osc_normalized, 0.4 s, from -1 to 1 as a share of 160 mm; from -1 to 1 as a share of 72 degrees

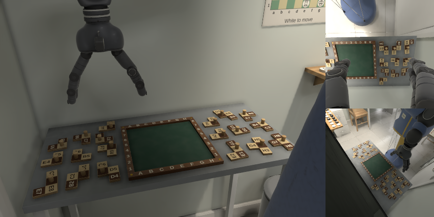R 584 374 259, 0 0 -100, 0 100 0, 152, tips 0 -92 177, 15 90 178, -15 90 178. Camera -42 312 514, 88 -12 -45, -15 -99 -2

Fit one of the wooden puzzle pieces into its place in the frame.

[0.001, 0.002, 0.015, 0.000, 0.000, 0.000, -0.77, 0.000, 0.081, -0.002, 0.000, -0.082, -0.002, 0.000, -0.082, -0.002]
